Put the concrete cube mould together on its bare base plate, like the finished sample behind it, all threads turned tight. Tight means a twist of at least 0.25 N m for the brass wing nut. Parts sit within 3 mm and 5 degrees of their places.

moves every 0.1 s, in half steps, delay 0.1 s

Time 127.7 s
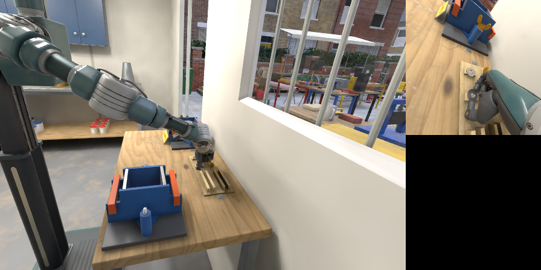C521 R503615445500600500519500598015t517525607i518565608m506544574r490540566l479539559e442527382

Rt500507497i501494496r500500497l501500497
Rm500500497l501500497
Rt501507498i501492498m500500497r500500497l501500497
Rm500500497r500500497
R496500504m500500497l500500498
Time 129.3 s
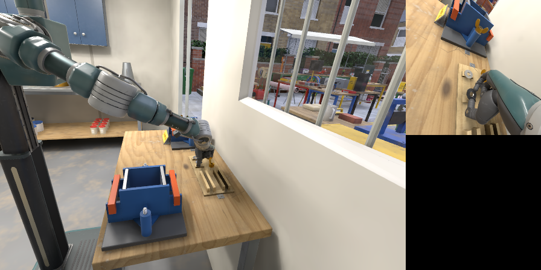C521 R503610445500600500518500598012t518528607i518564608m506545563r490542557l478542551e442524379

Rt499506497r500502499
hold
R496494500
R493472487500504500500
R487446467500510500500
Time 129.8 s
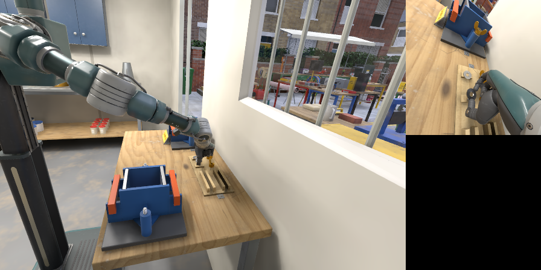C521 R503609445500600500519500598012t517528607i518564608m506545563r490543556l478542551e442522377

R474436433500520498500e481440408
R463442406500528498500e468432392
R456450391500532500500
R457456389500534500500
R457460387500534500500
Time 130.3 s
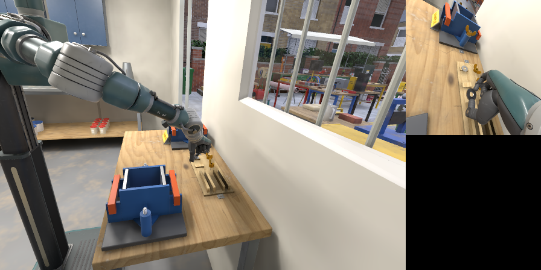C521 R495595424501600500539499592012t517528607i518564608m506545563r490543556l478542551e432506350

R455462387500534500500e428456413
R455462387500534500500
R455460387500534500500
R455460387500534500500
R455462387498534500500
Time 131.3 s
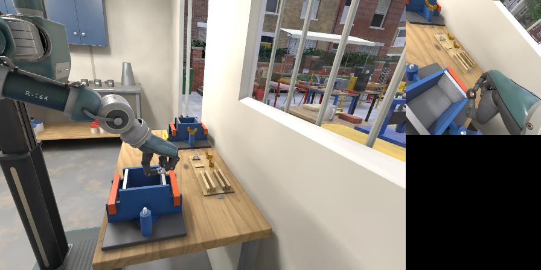C521 R473576365503600500585498553012t517528607i518564608m506545563r490543556l478542551e381498318

R469530425498522500500
R481552452500514500500
R490560475500508500500
R497556492
R496546500498502500500
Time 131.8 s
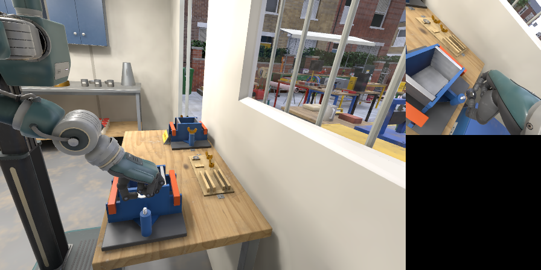C521 R468586350503600499592498540012t517528607i518564608m506545563r490543556l478542551e378498318

R496526504
hold
hold
hold
hold
hold
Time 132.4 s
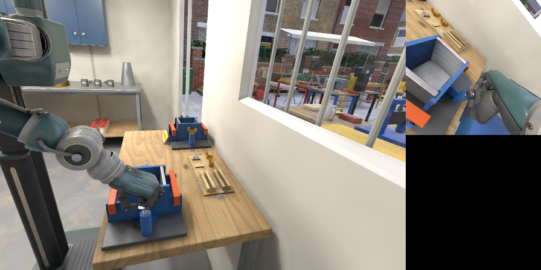C521 R468591350503600499592498539012t517528607i518564608m506545563r490543556l478542551e380498318

R497500506
hold
R497500506
hold
R498498504
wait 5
R502506504498498500500
R506512505
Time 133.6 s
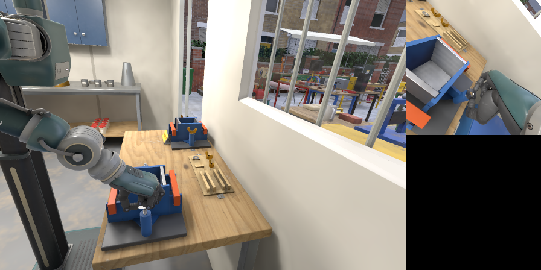C521 R468591350503600498592498540012t517528607i518564608m506545563r490543556l478542551e381498318

R504510504
R500504504
R498502504
R498504504
R498504504
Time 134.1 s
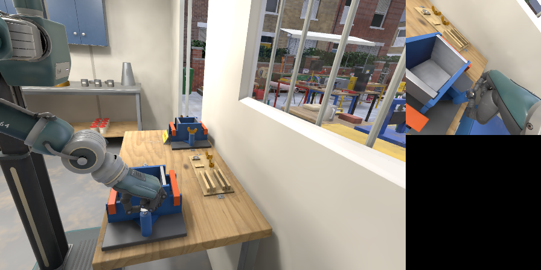C521 R469593350503600498591499540012t517528607i518564608m506545563r490543556l478542551e383498319

R498506504
R498506504
R498506504
hold
hold
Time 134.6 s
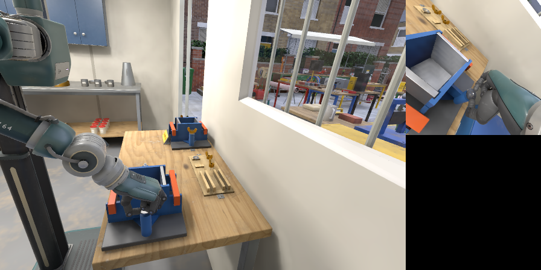C521 R469595350503600498592498540012t517528607i518564608m506545563r490543556l478542551e384498319

hold
R498506504
R498510504
R498512504
R498508504
R496504504
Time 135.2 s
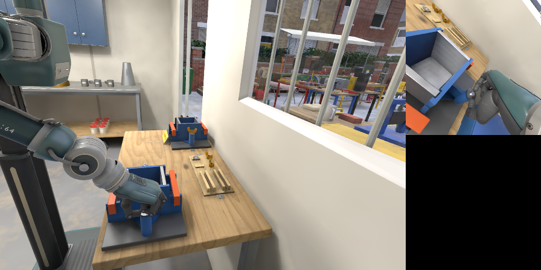C521 R469597350503600498591499540012t517528607i518564608m506545563r490543556l478542551e386498319

hold
R498500504
hold
Rt500504498i501494498
Rt500501499i500498499
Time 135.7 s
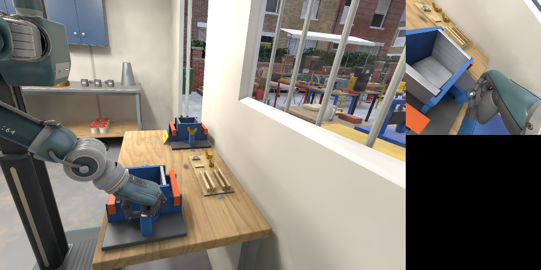C521 R469598350503600498592499540011t517528606i518565608m506545563r490543556l478542551e386498319

R498498504t500499500i500501500
Rt500498500
Rt500497500i500502500
Rt500497500i500503500
R495492506t499494501i499507500m500500502r500499501l500499501
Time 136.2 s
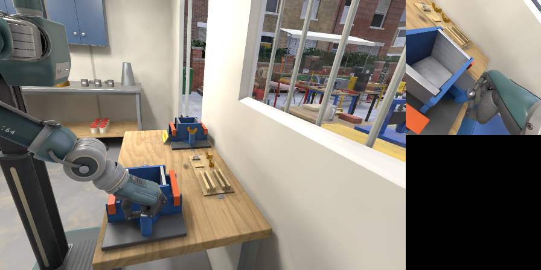C521 R470597350503600498592499540015t517526606i517566608m506545563r490543556l478542551e386498319

R495466506t498492501i499510500m500499505r500499502
R495438506t499493500m500500506r500498506l501498505
R495432506m500500506r500499504l501499504
R496444504m500500506r500498507l501499506
R498468504r500499505
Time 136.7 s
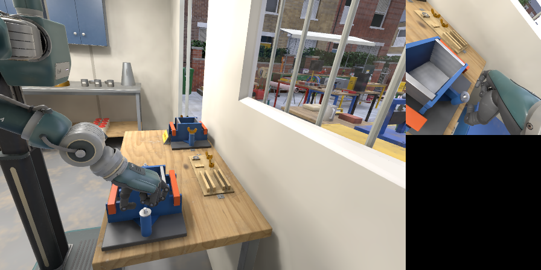C521 R469587350503600498592498540028t516517607i516577608m506544570r490541561l479540555e378497318

Rm500499503r500499504l500499504
Rr500500502l500500502
Rl500500501
hold
hold
R502478522500496498500i500501500
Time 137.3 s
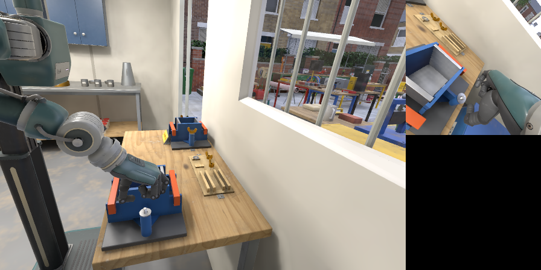C521 R469584350503600498591499540028t516517607i516577608m506543574r490540566l478539560e378497318

R510460545499490494500
R518466580497480488500
R524488607498474484500
R528504623496470483500
R528512625496470483500
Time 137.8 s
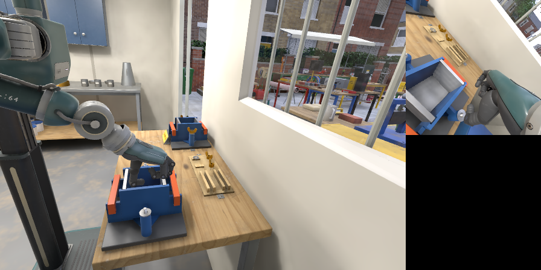C521 R474579367512599497584491553029t516517607i516578608m506543574r490540566l478539560e386497319

R528514625497470488500
R528514623499470492500e593504535
R528514621499470494500e600502548
R528512621500470496500e595502554
R528514621500470500500
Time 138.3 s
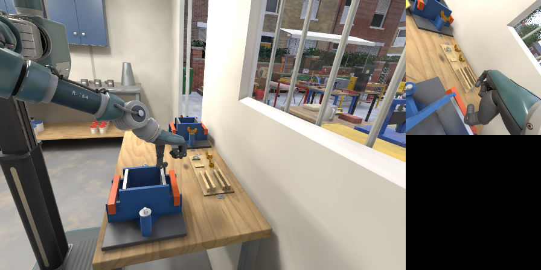C521 R482583399521598499566487574029t516517607i516578608m506543574r490540566l478539560e410499330

R528512621500470500500
R530512622498470502500
R530512622498470504500e591496595
R533512620495472510500e579510596
R529514617495472514500e567536599
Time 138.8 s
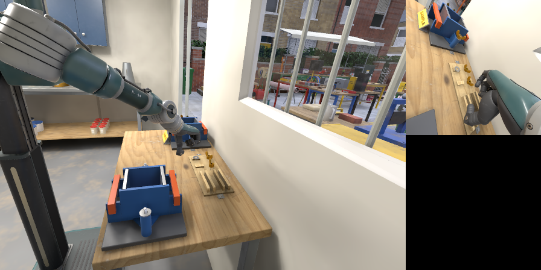C521 R491586429517598503544489589029t516517607i516578608m506543574r490540566l478539560e434499352

R527516617494472516500e556550602
R525522615494472518500e547558611
R519542598494476516500e535570610
R517556578497480512500e520570600
R509570547499488506500e506570579
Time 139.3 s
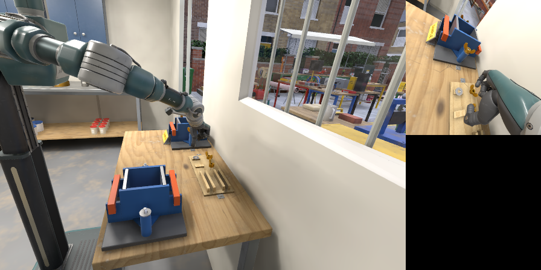C521 R498594457502600500523499597029t516517607i516578608m506543574r490540566l478539560e445514379

R503572526500494502500e496564558
R499562508500498500500e494548540
R498548504
R500526502
R498510502
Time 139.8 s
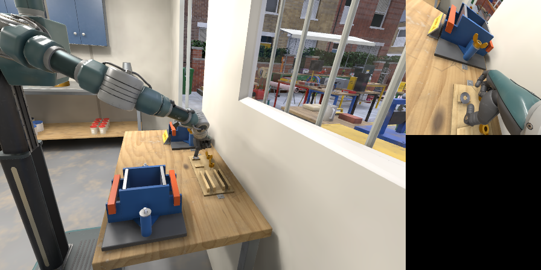C521 R499610462500600500519500598029t516517607i516578608m506543574r490540566l478539560e444524388

hold
hold
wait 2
R496498500
hold
hold
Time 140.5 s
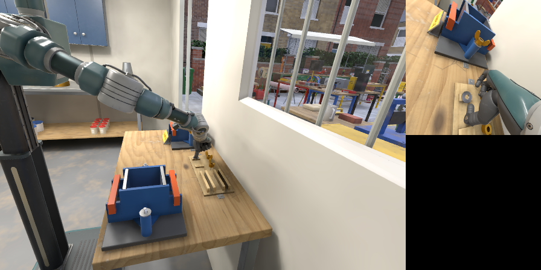C521 R499610461500600500519500598029t516517607i516578608m506543574r490540566l478539560e444524388

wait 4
R492510501t500505500i500495500
R488520503502498502500
R488526503t501504500i501495500
R494520501500500500500t501503500i501495500
R496512502i501495500
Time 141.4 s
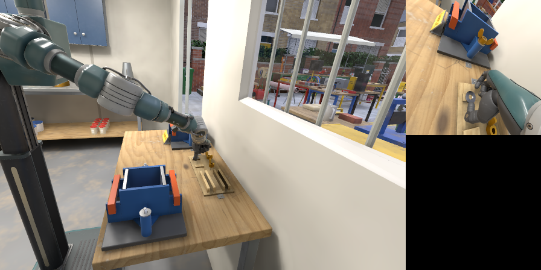C521 R498614462499600501518499598021t516521607i517572608m506543574r490540566l478539560e443528389

Ri500495500
Rt500502500i500495500
Rt500503500i500495500
Rt501504500i501495500
Rt500501499i500498499
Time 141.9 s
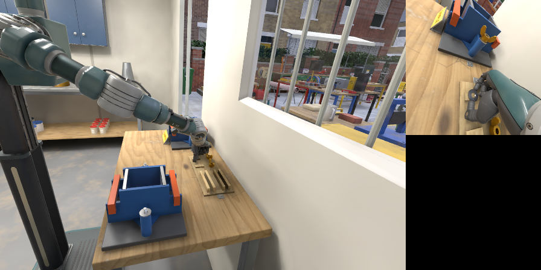C521 R498615462499600501519499598015t517524607i517566608m506543574r490540566l478539560e443528389

Rt500504498i501495497m500500497r500500497l500500498
Rt500507497i501493496l501500497
Rm500500497r500500497
Rt500508497i501492497m500500497r500500497l501501497
Rm500500497r500500497
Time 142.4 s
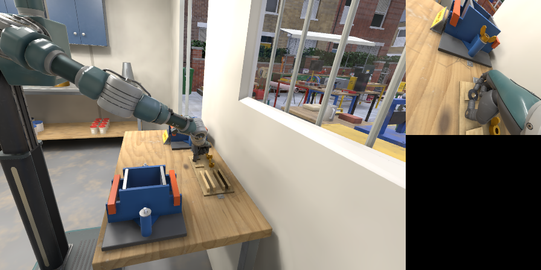C521 R498615462499600501519499598013t517526606i518565607m506543571r490540563l479539557e443528389

Rm500500497r500500497l500500498
Rm500500497r500500497l500500498
hold
Rm500500497r500501497l500501498
hold
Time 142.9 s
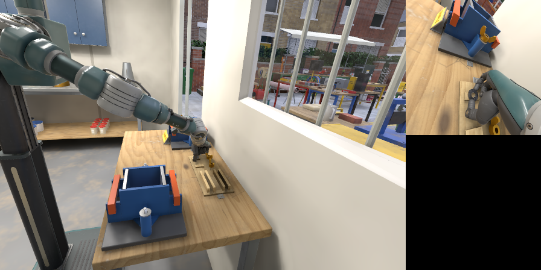C521 R498615461499600501519499598012t517527607i518565608m506543566r490540559l479540553e443528389

hold
R496494504m500501498r499501499l500501499
R496486504
R496474504
R498466500t501506497m500501499r500502499l500500499
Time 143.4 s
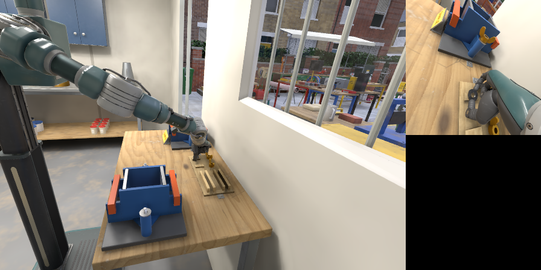C521 R498614462499600501518499598012t517527607i518565607m506544563r490542557l478542552e443527388

R498476498
R498490500
R496498502
hold
R494496497500502500500
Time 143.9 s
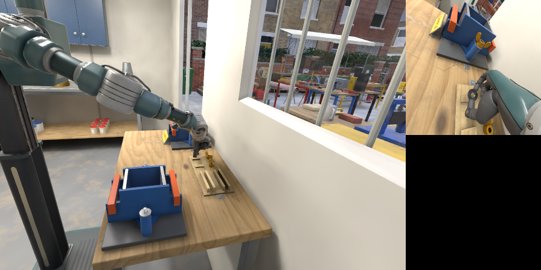C521 R498610462499600501519499598013t518527607i518565607m506545562r490543556l478542551e444525387

R480488476500512498500
R462478454498522498500e499448430
R453472443500528498500e499430424
R453472447500528500500e500428442
R455476451500528500500e498428456
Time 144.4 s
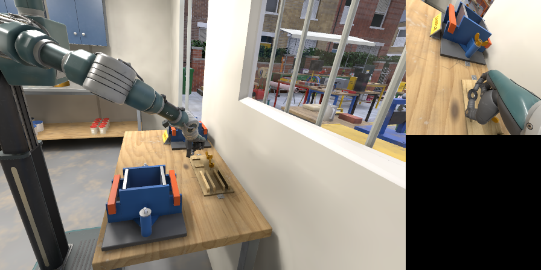C521 R490605451501600501536499593013t518527607i518565607m506545562r490543556l478542551e443512372

R455476451498526500500e492438457
R452480453500524502500e478470442
R454480455500524502500e463512428
R456480454500526502500
R453476447498528500500
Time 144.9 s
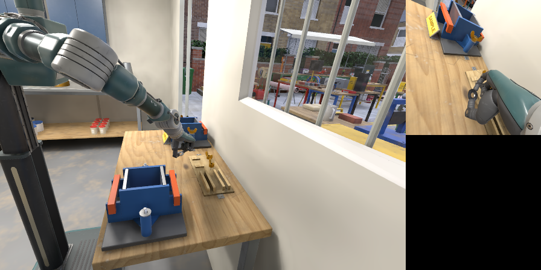C521 R479600439500600500555500583013t518527607i518565607m506545562r490543556l478542551e436506356

R440470432498536500500t499502498i501496499m500500501r500499501l501500501
R428462417498544500500m500499503r500499502l501499502
R421458406498548500500m500499504r500499503l501499503
R421460408498546500500
R428472417500542500500
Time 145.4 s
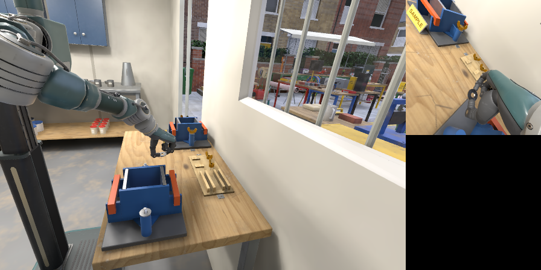C521 R462590417500600499582500558013t518527607i518565608m506544566r490542559l479540553e415507333

R440488432500536500500m500500502r500499502l500500501
R458510456498524500500
R476522478498514500500
R491518491
hold
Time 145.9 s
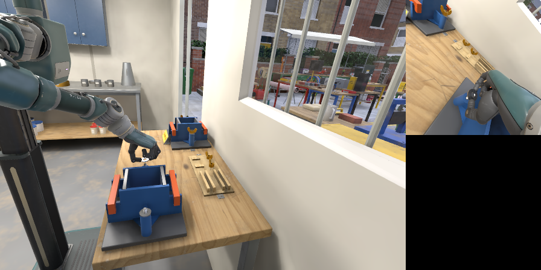C521 R453591407501600499591500541013t517527607i518565608m506544568r490541560l478540554e405506327

hold
hold
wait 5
R498500504
hold
hold
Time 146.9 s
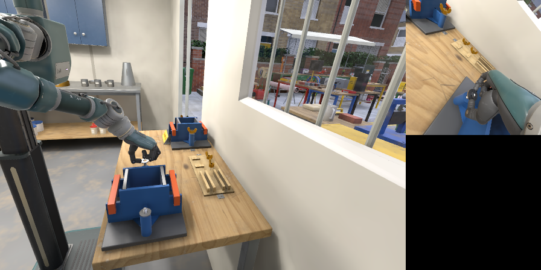C521 R453592407500600499591500541013t517527607i518565608m506544568r490541560l478540554e405506327

hold
R498506500500500502500
R498512498
R498512498498500502500
R498508500
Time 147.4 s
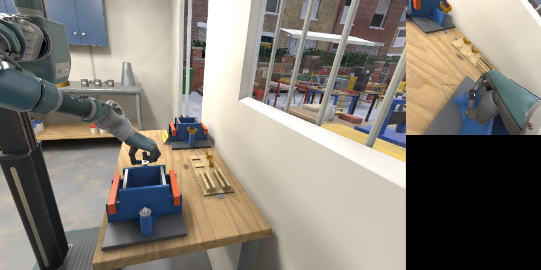C521 R453594406499600498591502541013t517527607i518565608m506544568r490541560l478540554e406506328

R500506502
R498508502
R498508502
R498506502
hold
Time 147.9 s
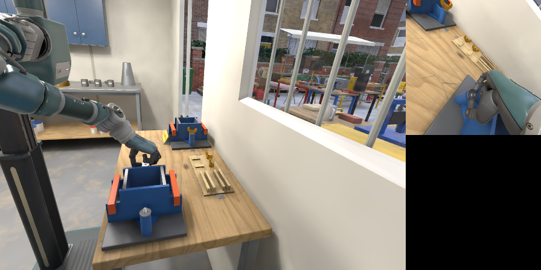C521 R453596406499600498591502541013t517527607i518565608m506544568r490541560l478540554e407507328

hold
R498500502
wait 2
R498504502
R496510502
R496512502
R498508502
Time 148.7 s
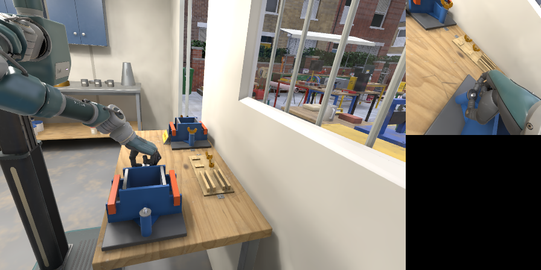C521 R453597406499600498591502541013t517527607i518565608m506544568r490541560l478540554e407508329

hold
R500504502
hold
hold
R500502500t500501499i500497499
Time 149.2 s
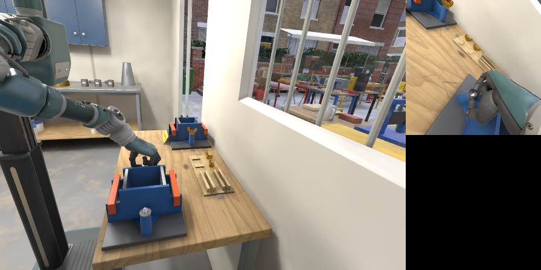C521 R453598406499600498591502541013t517527606i518565608m506544568r490541560l478540554e407508329

Rt500500501i500499500
Rt500499500i500501500
R500500502t499498500i500502500
Rt499497500i500502499
R498496502t499496501i500503500
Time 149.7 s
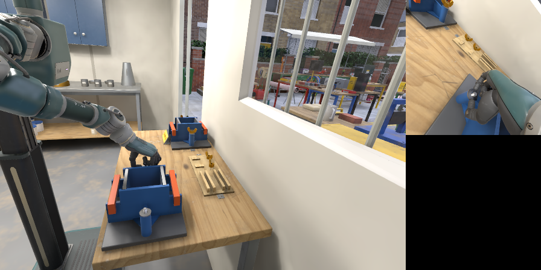C521 R453598406499600498591502541015t517526606i518567608m506544568r490541560l478540554e407508329

R496478502t499491501i499508500m500500502r500500502l500500502
R496458502t499492501i499508500m500499504l501499503
R498444502t500495500m500499505r500500503l501498503
R498444502m500500504l501499503
R498452502t500501499r500500502l500500502
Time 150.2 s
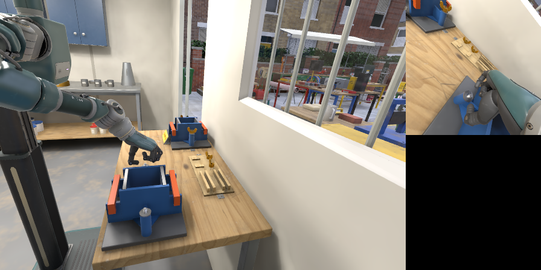C521 R453589406499600498591502541028t516517607i517576608m506543572r490541563l479539557e404505327

R498466502r500500502
R498482502l500500501
Rr500499501
R498498502r500499501
hold
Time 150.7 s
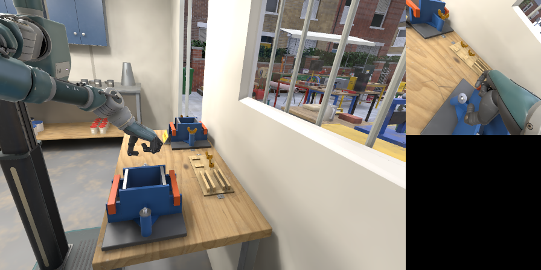C521 R453584406499600498591502541027t516518606i517576608m506544574r490540566l479539559e403503326

hold
Rt501498504i500503505m500500505
Rt503491513i501512514m499504523
Rt500481517i504522516m498526543
Rt496476512i504523510m499552544
Rt498480504i505512503m500556527
Rt500488500i504504501m502535508
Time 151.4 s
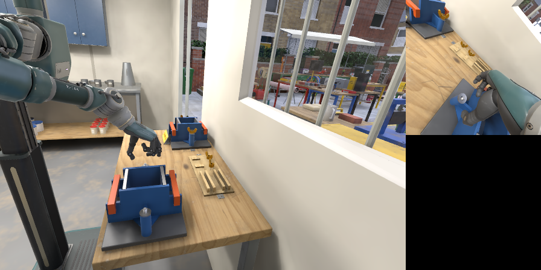C521 R453584406499600498591502541079t515496624i520602625m504579623r490540566l479539559e403503326

Rt500495499i503503499m502518500
hold
hold
Rt500499500m500501500
hold
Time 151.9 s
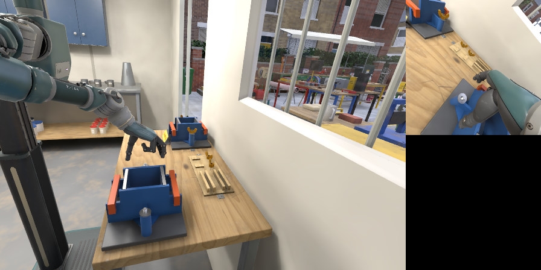C521 R453584406499600498591502541096t515488623i523606624m507606625r490540566l479539559e403503326

R503496508502500496500t500511502i500491502m500495500e504496502
R520490524505498486500t500517502i500485502m500490500e513500507
R538490544506494477500t500512501i500485501m500488500e528512517
R554502562507492469500t500510500i500489500m500488500e545526529
R565514573509492465500t500509499i500490499m500488500
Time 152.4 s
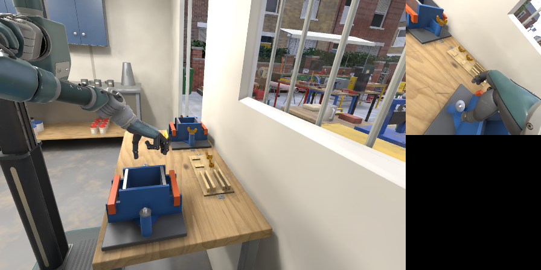C521 R459582412510599501590490543076t515502625i523590626m506596625r490540566l479539559e409506329

R573520579509492469500t500511500i500489500m500488500
R575522580508492475500t500512500i500488500m500488500
R577522580506492482500t500511500i500495500m500488500
R577524580503490490500t500503500i500495500m500495500e560532568
R580522582500490498500t500502500i500497500m500495500e565518577
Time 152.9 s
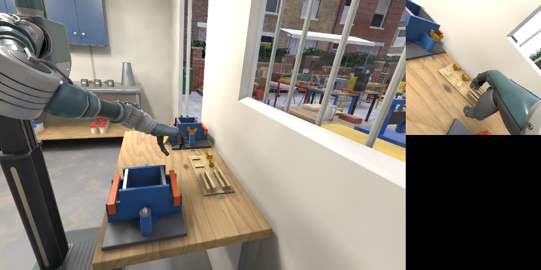C521 R479588432531595509582469548044t515518625i523577625m506577625r490540566l479539559e425517345

R582522582499492506500i500499500m500499500e566506585
R581522580495492514500t501511498i500495499m500494499r500500498l500500499
R579520578492492519500t500502500i500499500m500498500r499500500l501500500
R575520576490492525500t500508499i500495500m500495499r500500499l500500499
R570520569489494527500t499496501i500501501m500501501r500500501l500500501e561452633
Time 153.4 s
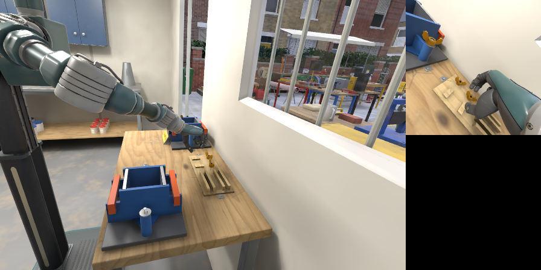C521 R500595452520598508581480555034t515523624i523572625m506572625r490540565l479539559e442514370

R559520558492496525500i500501500e546458627
R550522547492498521500e525484611
R533526533494498516500m500501500e508514579
R518530520497498510500e499528552
R505524509e497524530
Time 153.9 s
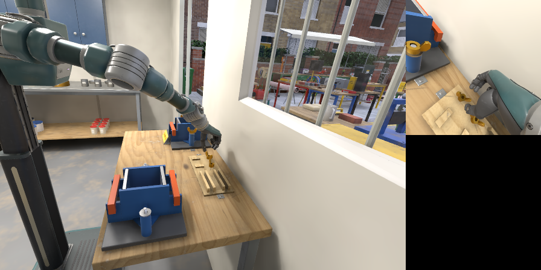C521 R513602465500600501581499559038t514520625i523573625m506573626r490540566l479539560e449511395

hold
R496502502
hold
hold
hold
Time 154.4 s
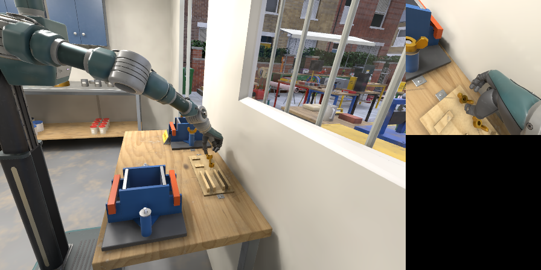C521 R514604465499600501580500559038t514520625i523573625m506573626r490540566l479539560e448513396

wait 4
R494498499
hold
hold
hold
R492516503t501505500i500497500m500496500
R489534505t501507500i500496500m500495500
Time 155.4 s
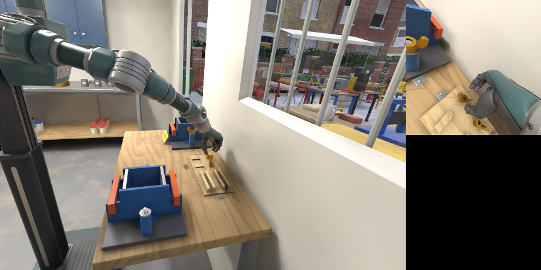C521 R514605465499600501581500559037t515521625i523572625m506573626r490540566l479539560e448513396

R490542503i500496500m500495500
R496532502t500505500i500496500m500494500
R496518502t500505500i500496500m500494500
Rt500505500i500496500m500494500
R496500500498500500500t500505500i500495500m500494500
